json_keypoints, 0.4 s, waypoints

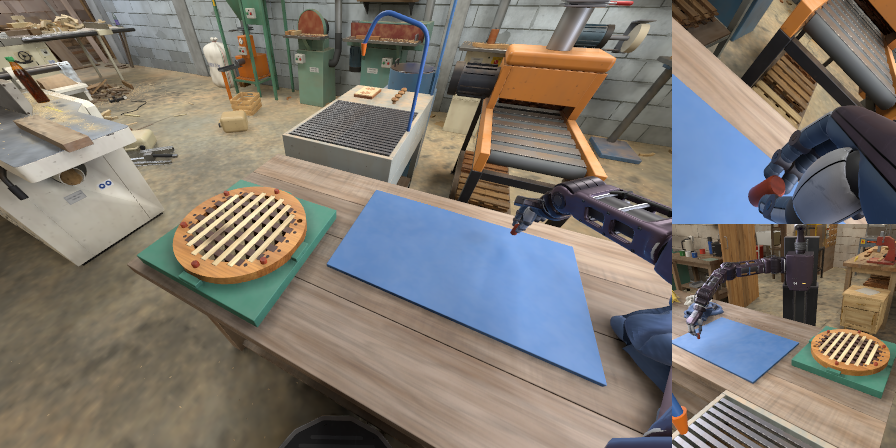R 596 -492 79, 0 0 -100, 90 -43 0, 8, tips 13 27 104, 20 49 105, 5 47 105, -8 35 47, -18 34 43. Base. Camera 133 -2 537, 71 1 -70, 2 -100 0
{"arm": {"points": [596.0, -492.3, 199.4, 583.7, -486.0, 79.4, 609.3, -498.3, 79.5], "thumb": [12.7, 27.1, 104.0], "index": [20.4, 49.2, 105.5], "middle": [5.2, 47.0, 104.9], "ring": [-7.9, 34.7, 47.5], "little": [-18.0, 34.4, 43.0]}, "base": [0.0, 0.0, 0.000]}

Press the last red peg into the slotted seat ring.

{"arm": {"points": [598.4, -452.3, 205.3, 589.5, -447.9, 85.3, 607.8, -455.9, 85.3], "thumb": [13.5, 38.1, 100.5], "index": [19.1, 43.5, 103.3], "middle": [5.3, 42.1, 102.6], "ring": [-8.9, 35.8, 46.4], "little": [-17.9, 35.0, 43.0]}, "base": [0.1, 0.1, 0.000]}
